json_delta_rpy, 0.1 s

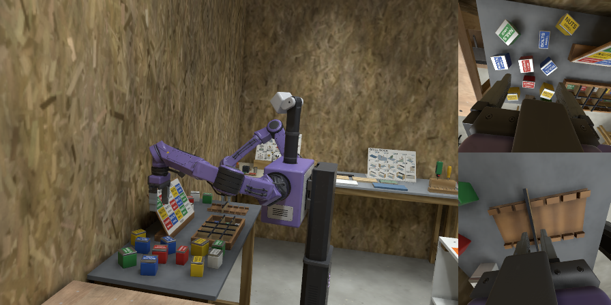R 452 -295 62, 0 -1 -100, -99 -13 0, 25. L 479 412 221, 0 0 -100, 6 -100 0, 94. Base. Camera -260 1718 682, 33 -93 -16, -94 -34 5

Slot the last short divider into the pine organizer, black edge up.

{"right": {"position": {"x": 0.8, "y": -0.3, "z": -8.7}}}
